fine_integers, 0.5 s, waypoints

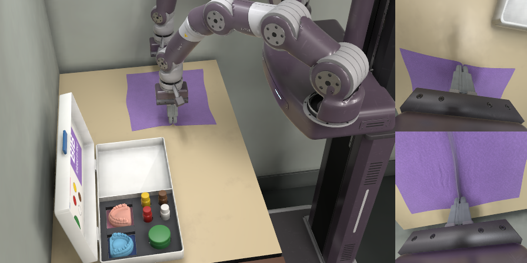R 397 -424 18, 1 0 -100, 100 -3 1, 2. L 403 -162 20, 0 0 -100, 100 -4 0, 2. Base. Camera 530 1082 1088, -12 -73 -67, -99 16 0
39670,-42354,1833,22494,21845,31,202,40342,-16217,1981,-22602,-21781,-20,237,0,0,0

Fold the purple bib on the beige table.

39581,-42205,3253,22495,21813,42,94,40186,-16140,3298,-22619,-21808,67,552,-15,20,0
